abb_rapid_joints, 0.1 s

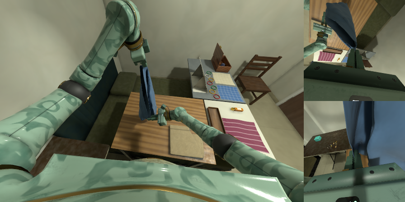R joints 33 8 -58 46 130 -58 -89, 418 55 1130, 0 91 -42, 100 0 0, 3. L joints 63 14 -40 99 103 -144 -148, 514 82 1495, 39 -18 -90, 91 24 35, 2. Torso joints 738. Base. Camera 86 7 1768, 61 6 -79, 9 -100 0
T_ROB_R: MoveAbsJ [33.2,7.9,-58.3,45.6,130.4,-58.3,-88.9], vmax, fine, tool0;
T_ROB_R: g_MoveTo 3.1;
T_ROB_L: MoveAbsJ [62.8,14.4,-39.7,99.0,102.9,-143.5,-148.3], vmax, fine, tool0;
T_ROB_L: g_MoveTo 2.0;
Set_torso [737.9];
Set_base [0.0,0.0,0.0];

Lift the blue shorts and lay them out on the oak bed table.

T_ROB_R: MoveAbsJ [33.2,7.9,-58.3,45.7,130.4,-58.3,-88.9], vmax, fine, tool0;
T_ROB_R: g_MoveTo 0.0;
T_ROB_L: MoveAbsJ [62.8,14.5,-39.7,99.1,103.0,-143.6,-148.3], vmax, fine, tool0;
T_ROB_L: g_MoveTo 1.2;
Set_base [0.0,-0.1,0.0];
